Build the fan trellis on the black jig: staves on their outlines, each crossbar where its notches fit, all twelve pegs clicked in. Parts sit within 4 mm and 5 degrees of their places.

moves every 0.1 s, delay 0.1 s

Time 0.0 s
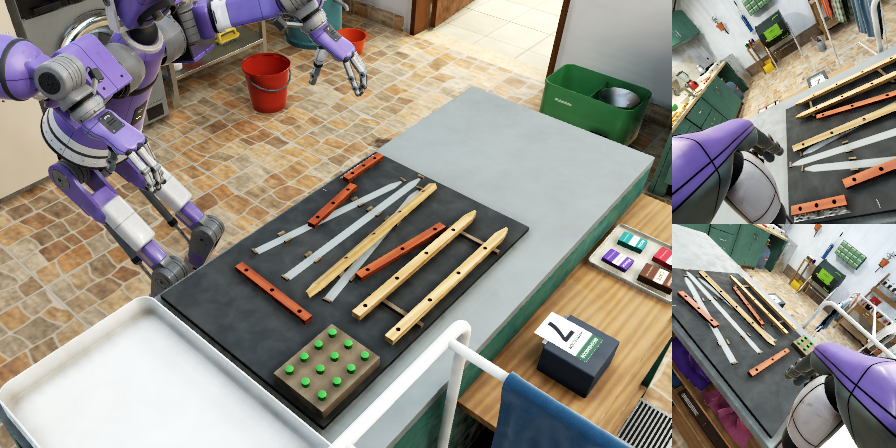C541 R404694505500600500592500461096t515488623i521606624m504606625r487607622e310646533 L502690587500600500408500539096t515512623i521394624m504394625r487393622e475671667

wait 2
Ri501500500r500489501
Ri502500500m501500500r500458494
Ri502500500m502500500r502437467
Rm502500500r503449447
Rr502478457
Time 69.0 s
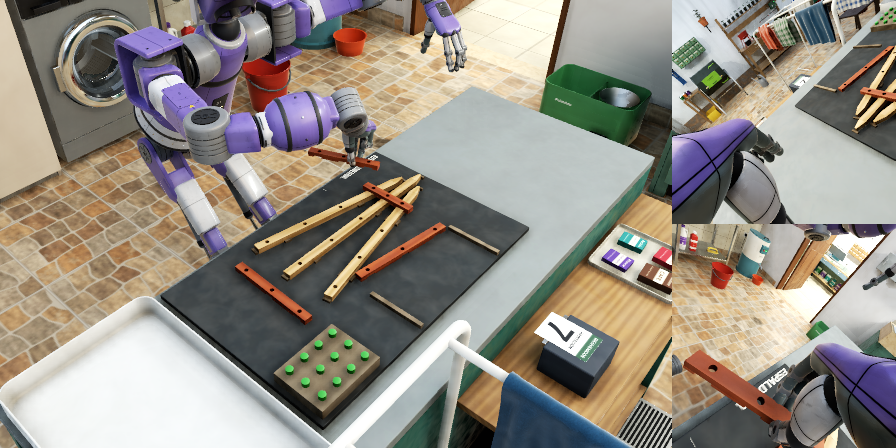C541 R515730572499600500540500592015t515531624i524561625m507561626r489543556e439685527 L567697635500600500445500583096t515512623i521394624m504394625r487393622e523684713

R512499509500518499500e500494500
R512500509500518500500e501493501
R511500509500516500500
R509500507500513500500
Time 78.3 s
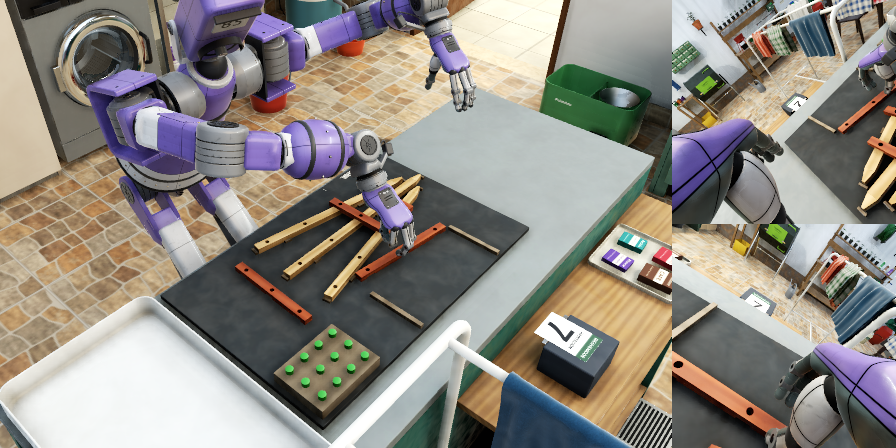C541 R534740506500600500564500424032t515523624i524570625m507570626r490540566e452672493 L565697587500600500445500583096t515512623i521394624m504394625r487393622e522684665

hold
hold
hold
R500504500
R500509500e502503501
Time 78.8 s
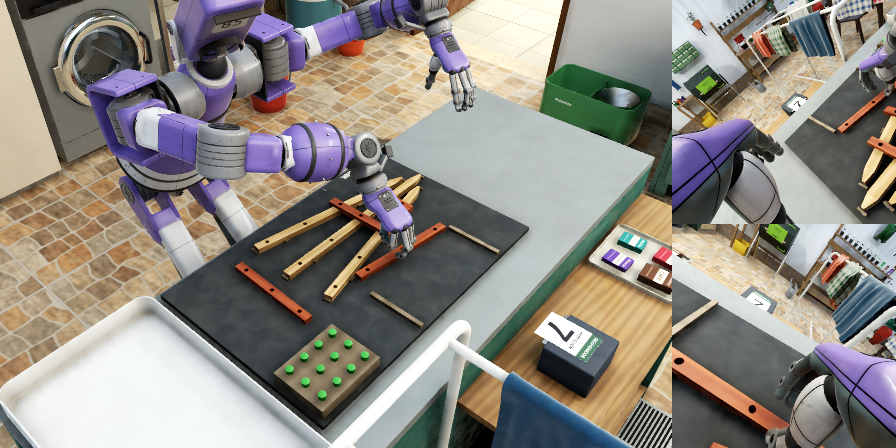C541 R534742506500600500565500424032t515523624i524570625m507570626r490540566e452673493 L565697587500600500445500583096t515512623i521394624m504394625r487393622e522684665

R500512500e503503502
R500511500
R500509500
R500507500
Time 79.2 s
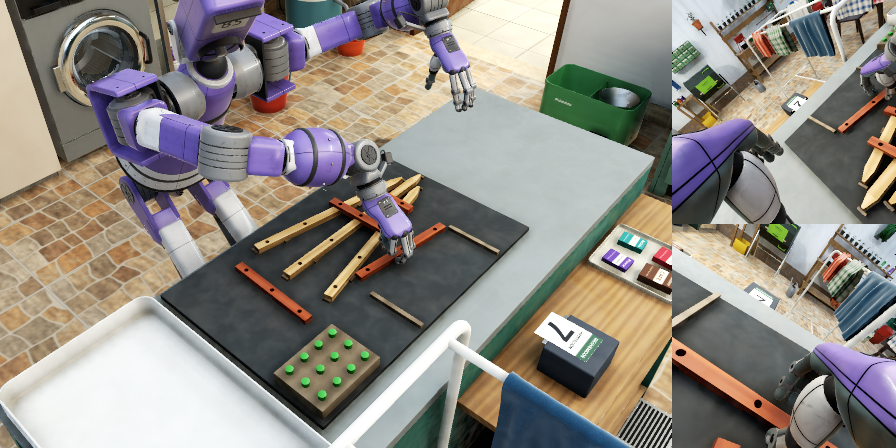C541 R534746506500600500565500424032t515523624i524570625m507570626r490540566e453674493 L565697587500600500445500583096t515512623i521394624m504394625r487393622e522684665

hold
hold
hold
Rt500505500i500495500m500494499
hold
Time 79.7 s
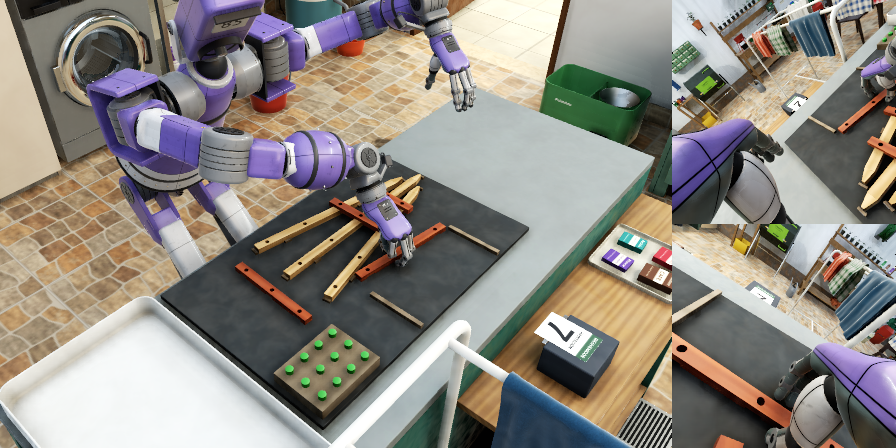C541 R534747506500600500565500424030t515524624i524569625m507569626r490540566e453675493 L565697587500600500445500583096t515512623i521394624m504394625r487393622e522684665

Ri500495500m500494500
Rt500504500i500495500m500495500
Rt500504500i500495500m500495500
Rt500504500i500495500m500494500
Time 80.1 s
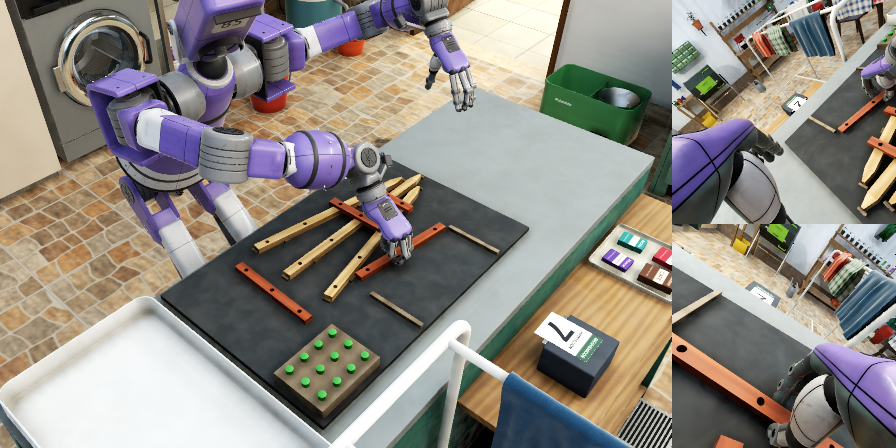C541 R534747506500600500565500424019t515529624i524563625m507563626r490540566e453675493 L565697587500600500445500583096t515512623i521394624m504394625r487393622e522684665

Rt500501500i500499500m500499500
Rt500508498i499497499m499497498r500500499
R500501500t501516495i498494497m499494496r500500497
Rt502521493i498491497m499491496
R500496500t502519493r500500497
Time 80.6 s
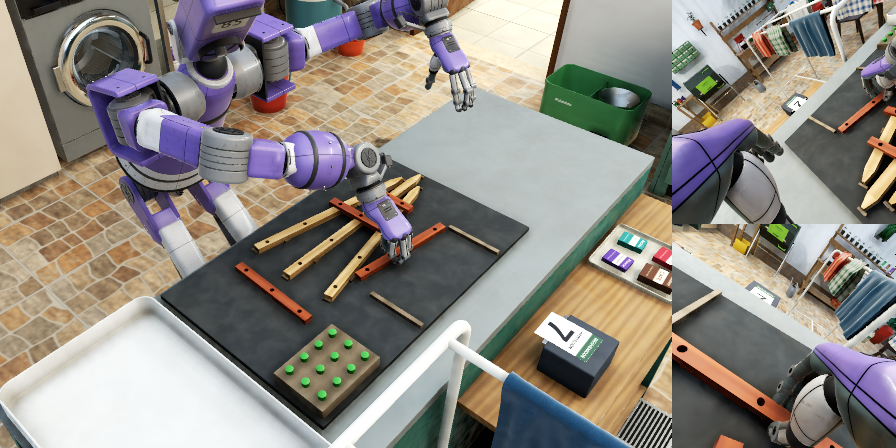C541 R534747506500600500565500424015t515531624i523561625m506561625r490540564e453675493 L565697587500600500445500583096t515512623i521394624m504394625r487393622e522684665

R500488500t502519494i499490497m500490496r500500497
R500481500
R500477500500499501500r500500497
R498478499500495501500
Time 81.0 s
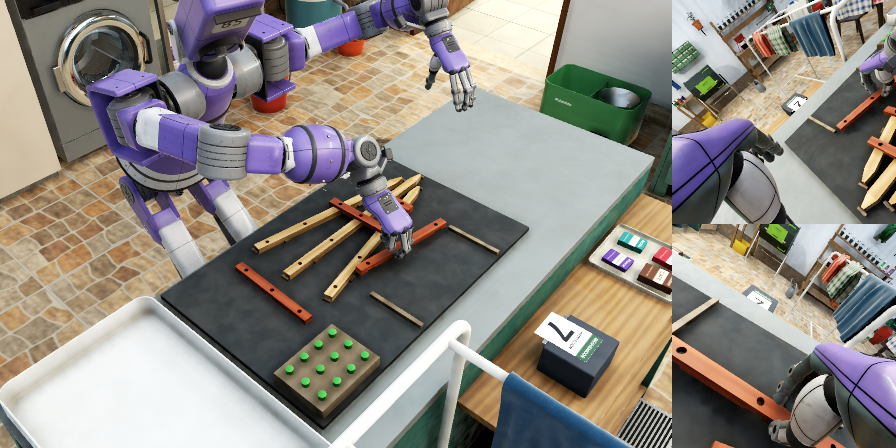C541 R534740506500600500565500424015t515531624i524561625m507561625r490540560e452672493 L565697587500600500445500583096t515512623i521394624m504394625r487393622e522684665

R496482499500491500500r500501497
R493487498501487500500e483490488
R489490497501484500500e479491485
R485493496500482500500r500501498e477494483
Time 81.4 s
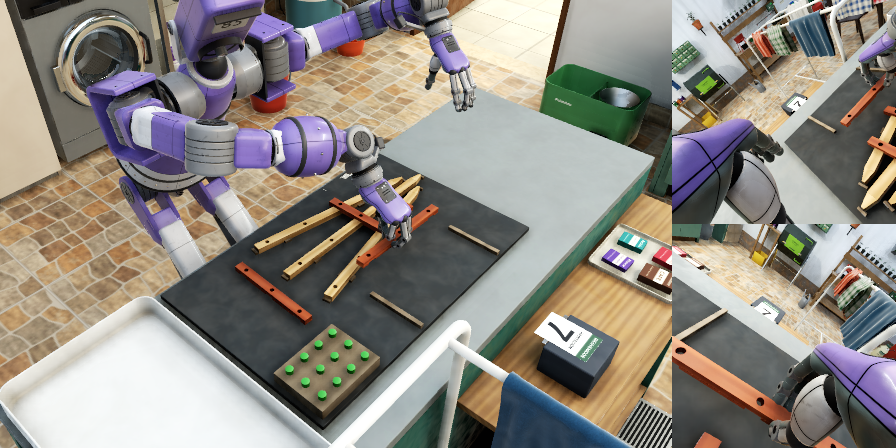C541 R531734505500600500578500437015t515531624i524561625m507561625r490541558e445668488 L565697587500600500445500583096t515512623i521394624m504394625r487393622e522685665

R483495496500481500500
R482498495500481500500
R482500495501481500500
R482501495501481500500
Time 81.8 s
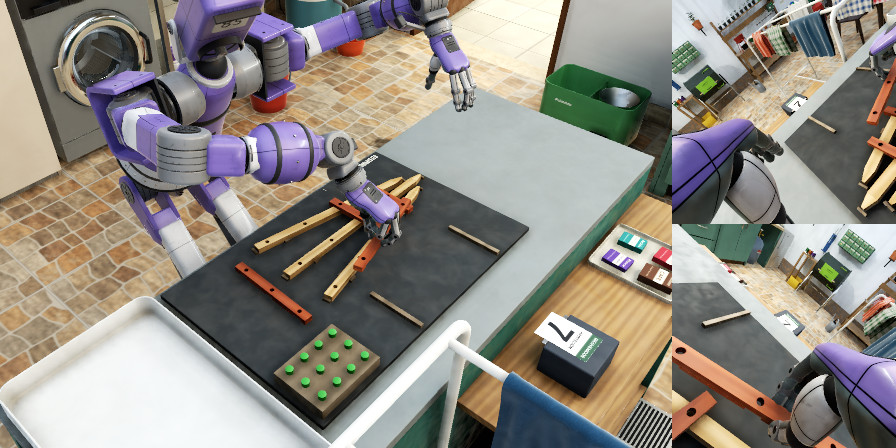C541 R524733503500600500592500461015t515531624i524561625m507561625r490542556e434668480 L565697587500600500445500583096t515512623i521394624m504394625r487393622e522684665

R482500495500481500500
R482500496500481500500e477502489
R483500496501482500500e476501490
R482500495501482500500
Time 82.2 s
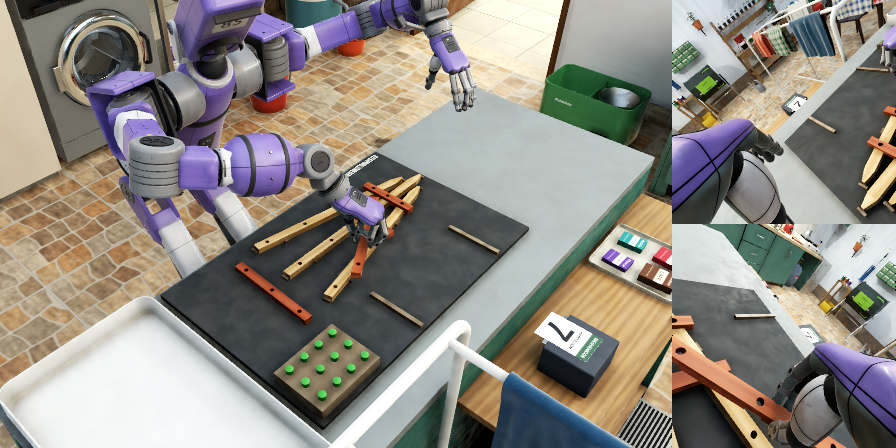C541 R516733501500600500599500488015t515531624i524561625m507561625r490542556e424669475 L565697587500600500445500583096t515512623i521394624m504394625r487393622e522684665

R482500495500481500500
R482500495500481501500
R482500495500481501500
R482500495500481500500
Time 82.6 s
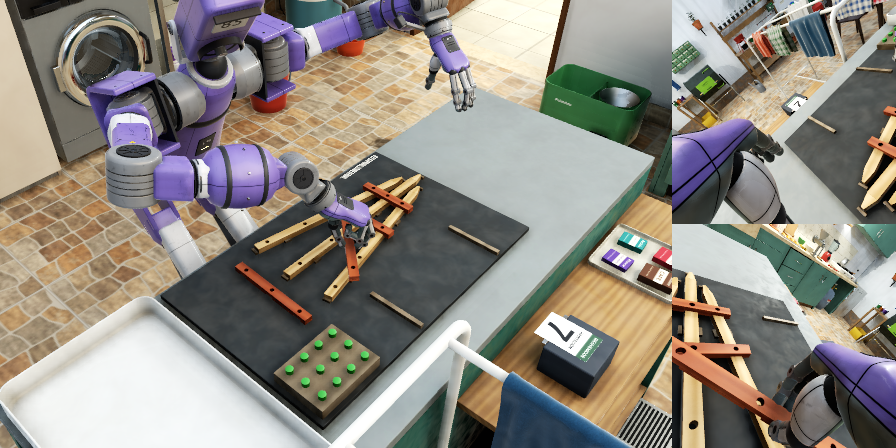C541 R509733499500600500599500515015t515531624i524561625m507561625r490542556e415672471 L565697587500600500445500583096t515512623i521394624m504394625r487393622e522684665

R481500495500480500500
R482500496500481500500
R482500496501481501500
R482500495500481501500
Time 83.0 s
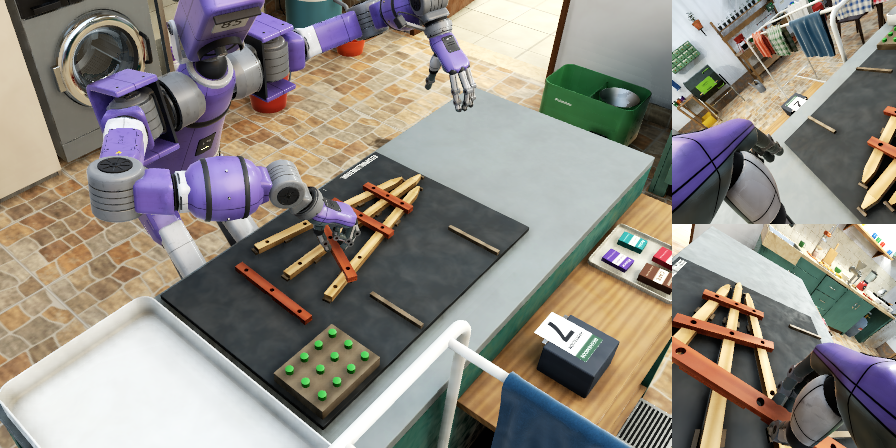C541 R501733497500600500591500542015t515531624i524561625m507561625r490542556e408677469 L565697587500600500445500583096t515512623i521394624m504394625r487393622e522684665

R482500495500481500500e490507497
R483502495500481500500
R484503496500482500500
R486505496500484500500
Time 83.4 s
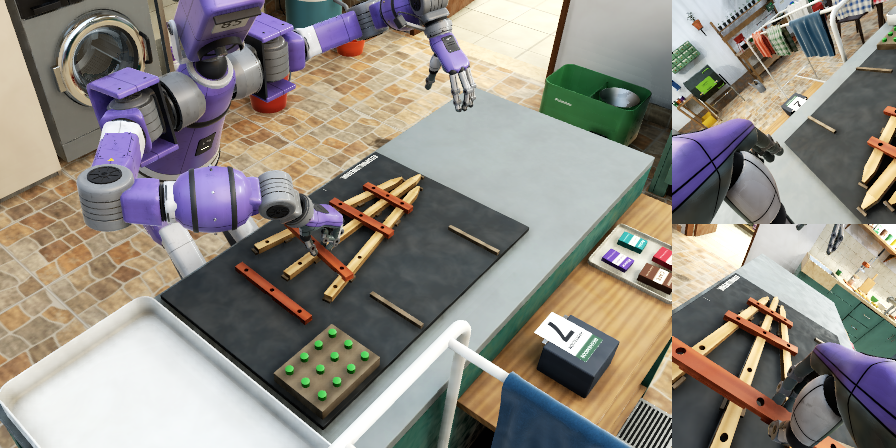C541 R493734495500600500576500565015t515531624i524561625m507561625r490542556e404681468 L565697587500600500445500583096t515512623i521394624m504394625r487393622e522685665

R489507497500488500500
R492510498500492501500
R494513499
R496514499
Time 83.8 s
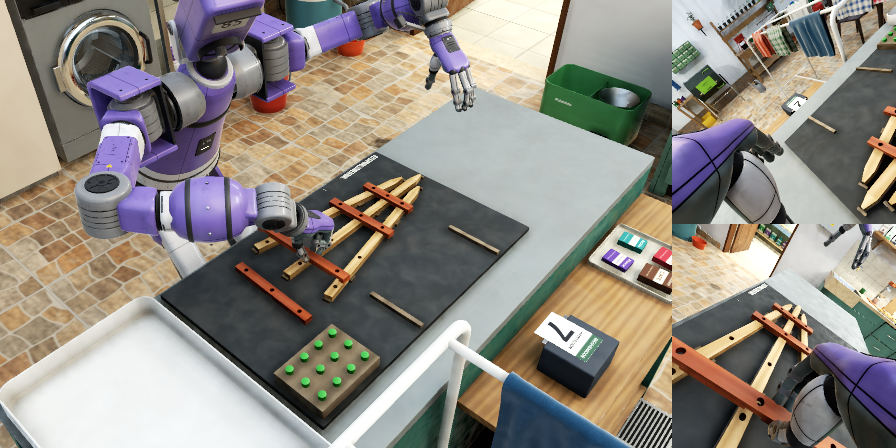C541 R490738494500600500567500574015t515531624i524561625m507561625r490542556e403684468 L565697587500600500445500583096t515512623i521394624m504394625r487393622e522685665

R498512499
R500508500
R500504500
hold
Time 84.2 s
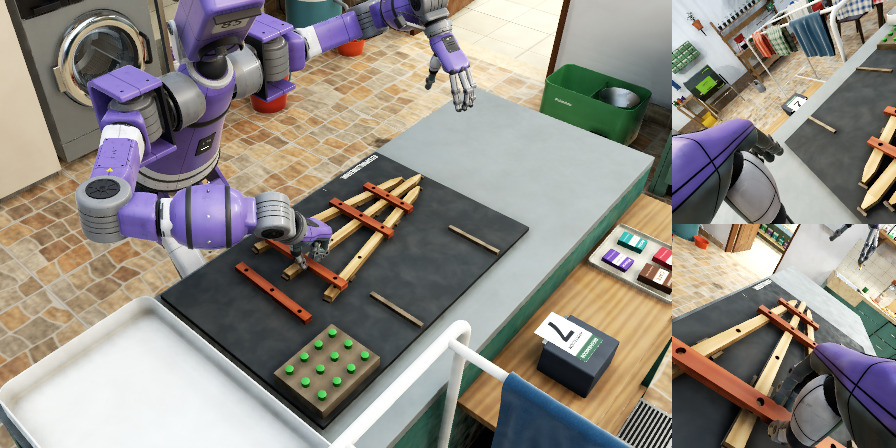C541 R489741493500600500567500574015t515531624i524561625m507561625r490542556e403686467 L565697587500600500445500583096t515512623i521394624m504394625r487393622e522685665

hold
R500500500
R500502500501500500500
R500505499504500499500
R500506499504499499500
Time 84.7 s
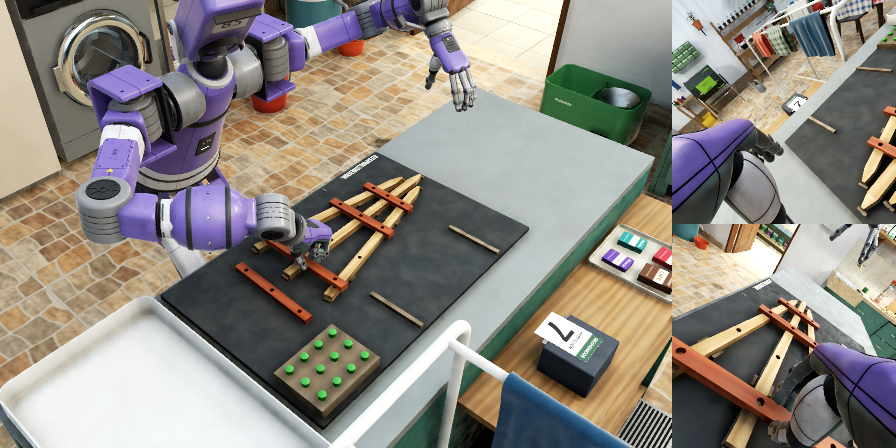C541 R489742493500600502567498574015t515531624i524561625m507561625r490542556e402687467 L565697587500600500445500583096t515512623i521394624m504394625r487393622e522685665

R500505500
R500503501
R499502501
Re499497500
